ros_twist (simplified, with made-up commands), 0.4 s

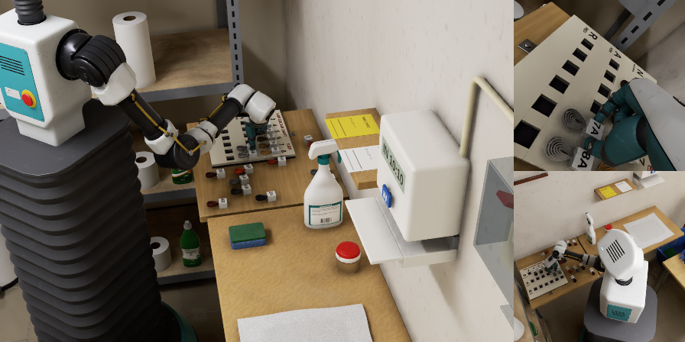R 497 -274 852, -2 4 -100, 76 65 1, 11, tips 16 29 125, 15 66 125, 7 45 63, -10 43 56, -22 42 50. Base. Camera -1058 -1338 2092, 67 46 -58, 53 -85 -5

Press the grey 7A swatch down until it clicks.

twist: {linear: {x: 0.002, y: 0.003, z: 0.050}, angular: {x: 0.00, y: 0.00, z: 0.00}}
gripper: {position: 0.017}
thumb: {thumb_x: 0.000, thumb_y: -0.008, thumb_z: 0.000}
index: {index_x: 0.000, index_y: 0.000, index_z: 0.000}
middle: {middle_x: 0.000, middle_y: -0.001, middle_z: 0.006}
ring: {ring_x: 0.001, ring_y: -0.004, ring_z: 0.005}
little: {little_x: -0.001, little_y: -0.001, little_z: 0.004}
cmd_vel: {linear: {x: 0.000, y: 0.000}, angular: {z: 0.000}}
